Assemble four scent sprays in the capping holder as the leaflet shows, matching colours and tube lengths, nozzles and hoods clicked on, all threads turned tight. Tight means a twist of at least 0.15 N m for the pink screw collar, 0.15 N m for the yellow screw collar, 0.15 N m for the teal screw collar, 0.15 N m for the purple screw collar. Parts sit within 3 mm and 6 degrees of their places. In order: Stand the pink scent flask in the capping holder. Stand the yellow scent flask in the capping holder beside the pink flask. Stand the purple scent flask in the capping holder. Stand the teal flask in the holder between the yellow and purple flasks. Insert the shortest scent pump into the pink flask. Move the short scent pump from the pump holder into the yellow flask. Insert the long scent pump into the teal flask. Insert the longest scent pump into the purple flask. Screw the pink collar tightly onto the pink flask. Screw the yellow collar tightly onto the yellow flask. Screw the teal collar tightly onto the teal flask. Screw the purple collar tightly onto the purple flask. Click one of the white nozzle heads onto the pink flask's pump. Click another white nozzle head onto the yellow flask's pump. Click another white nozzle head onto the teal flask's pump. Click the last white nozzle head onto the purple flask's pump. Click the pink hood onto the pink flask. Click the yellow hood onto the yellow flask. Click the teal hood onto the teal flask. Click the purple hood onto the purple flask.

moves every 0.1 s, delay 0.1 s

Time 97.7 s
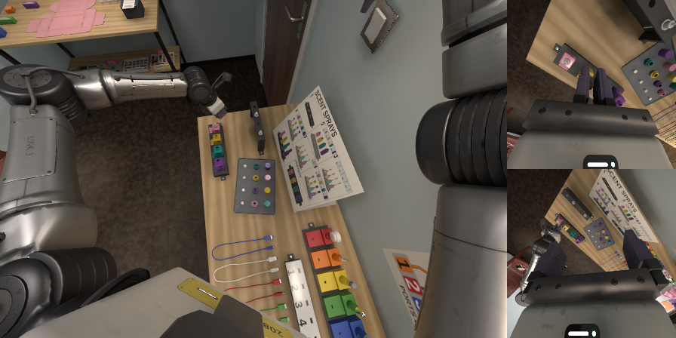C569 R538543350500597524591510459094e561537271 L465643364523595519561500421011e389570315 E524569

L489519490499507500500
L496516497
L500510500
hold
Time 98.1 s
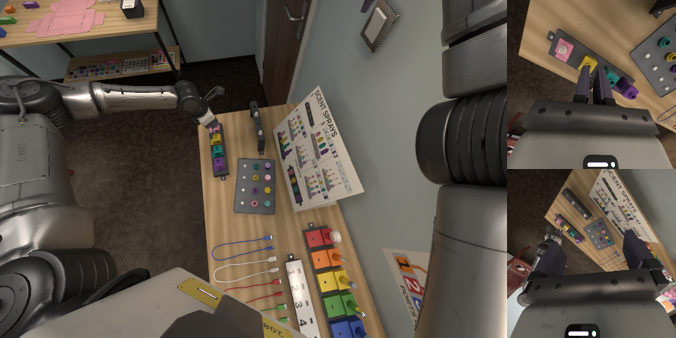C569 R538543351500597524591510459094e560537271 L459649358525596516554500416011e384572312 E524569

hold
hold
L500505501
L500512501
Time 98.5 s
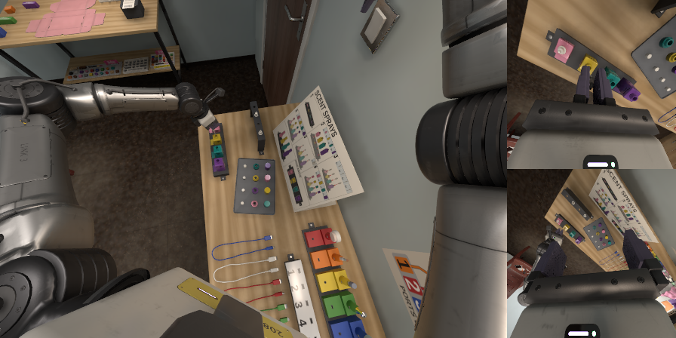C569 R538543351500597524591510459094e560537271 L459651358525596516554500416011e384573312 E524569

L500519500
L500523500
L500522499
L500518500
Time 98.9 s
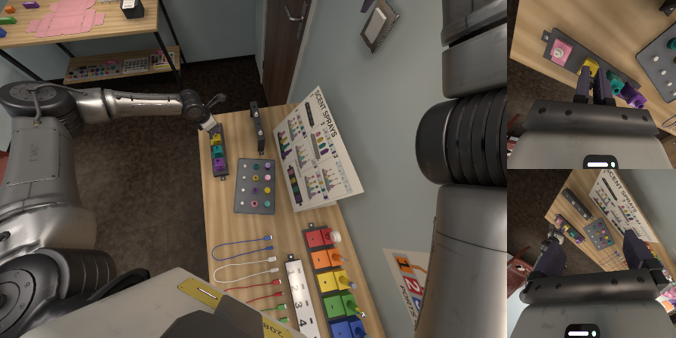C569 R538543351500597524591510459094e560537271 L459659359525596515554500416011e386576313 E524569

L500514500
L500512500e504502502
L500510500
L500508501
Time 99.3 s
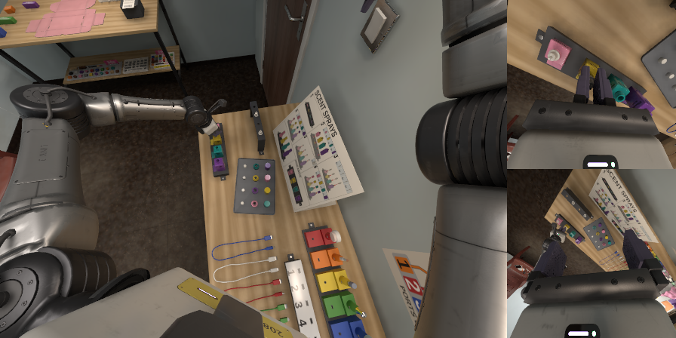C569 R538543351500597524591510459094e560537271 L459665358525596516554500416011e388579314 E524569

L500506500
hold
L500500500
hold
hold
L500500500500500500514
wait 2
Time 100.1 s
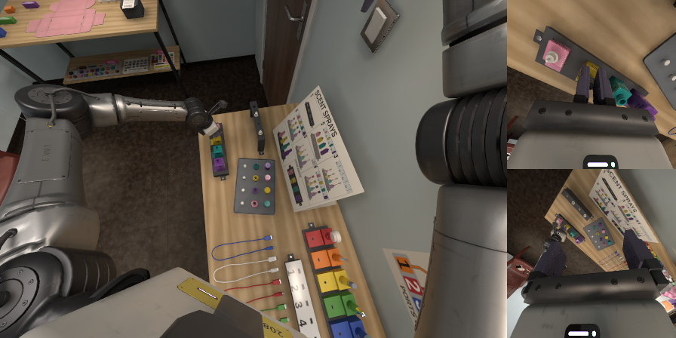C569 R538543351500597524591510459094e560537271 L459667359525596516554500416011e388579314 E524569

hold
hold
hold
hold
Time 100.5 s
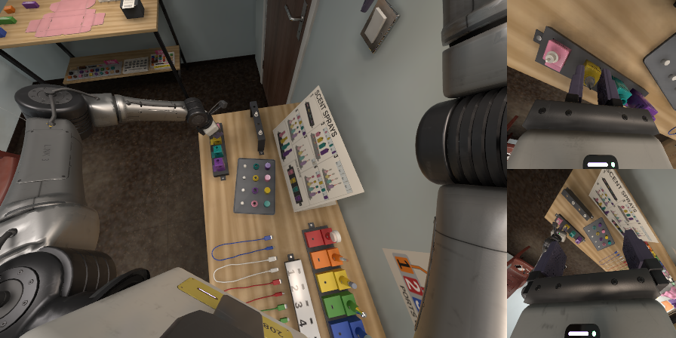C569 R538543351500597524591510459094e560537271 L459667359525596516554500416025e388579314 E524569

hold
L500492500
L501483500500500500503
L505475500498500502500
L513473498496500505500
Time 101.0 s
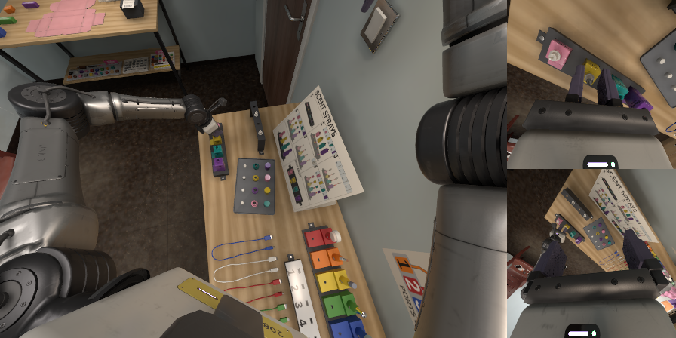C569 R538543351500597524591510459094e560537271 L459662359525596516554500416025e387578314 E524569

L530475498496500506500
L543481497496500506500e536490518
L550486496497500506500e545491520
L550487496497500506500
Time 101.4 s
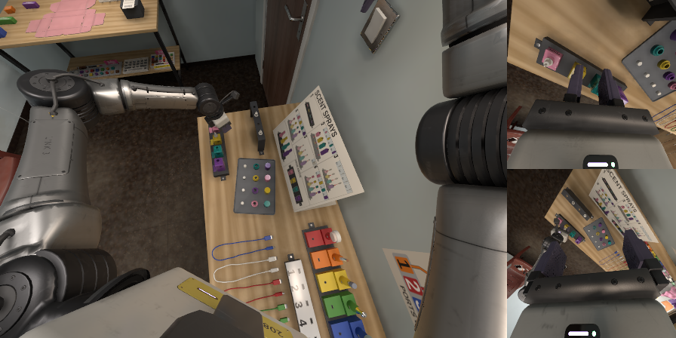C569 R538543351500597524591510459094e560537271 L472653357517598510554499416028e396574318 E524569

L550488496497500505500
L551488496497500505500
L551490496497500505500
L549492496496500505500e553497507
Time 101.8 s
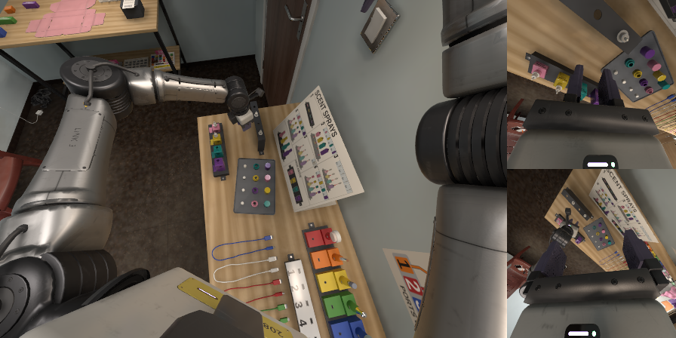C569 R538543351500597524591510459094e560537271 L490649356510599506554500416028e415572324 E524569

L537502497496500506500
L524511498496500506500
L511515498497500504500
L504513499
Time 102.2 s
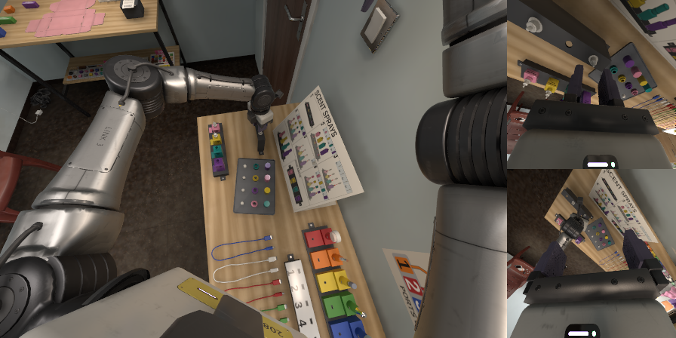C569 R538543351500597524591510459094e560537271 L507650354501600500554499416028e434573326 E524569

L500508501
L499504501
hold
hold
L499508500
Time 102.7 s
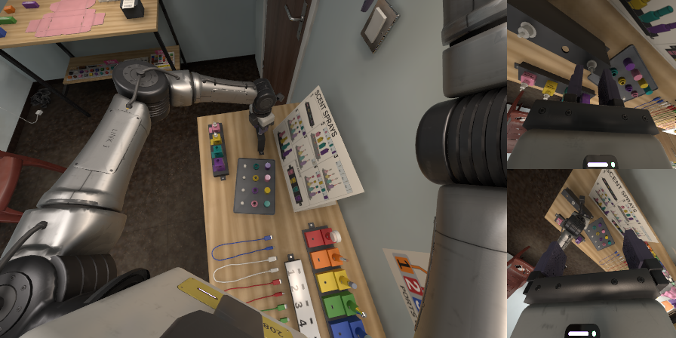C569 R538543351500597524591510459094e560537271 L507652354500600500554499416028e437576326 E524569

L499516500
L500519499
L501515499
L500509500501500500500
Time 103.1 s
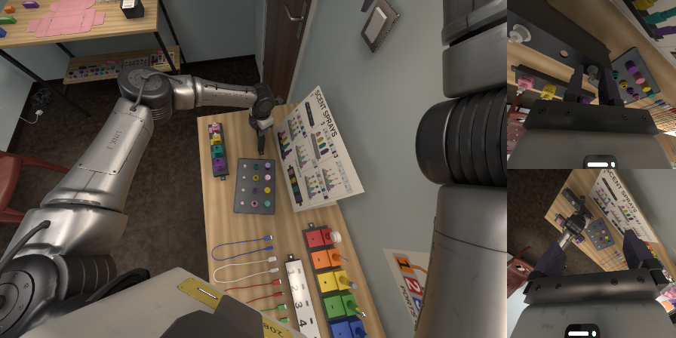C569 R538543351500597524591510459094e560537271 L507657354500600499554499416028e438579325 E524569

hold
hold
L500500500500500500472
hold
hold
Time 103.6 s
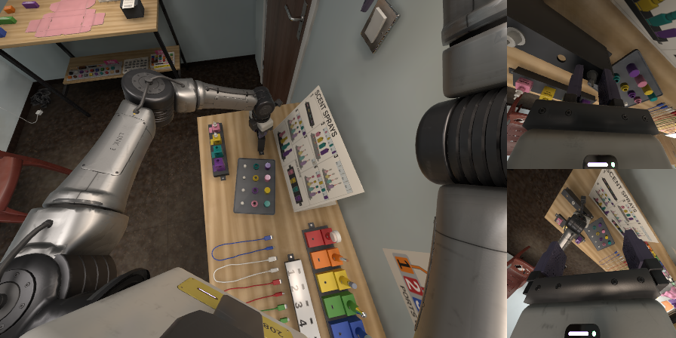C569 R538543351500597524591510459094e560537271 L507660354500600500554500416028e438580325 E524569

hold
hold
hold
hold
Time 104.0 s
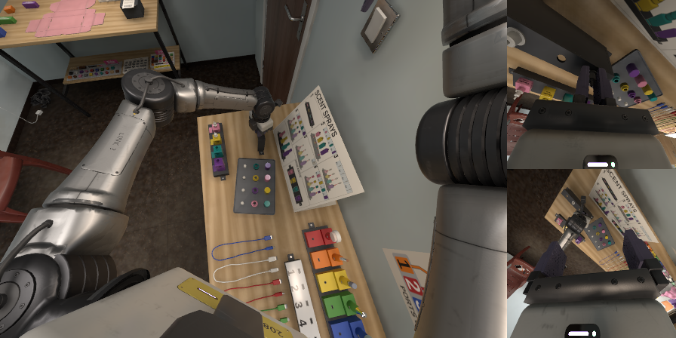C569 R538543351500597524591510459094e560537271 L507660354500600500554500416012e438580325 E524569

hold
L501491500
L501481500
L500469501e494478502
L499462500
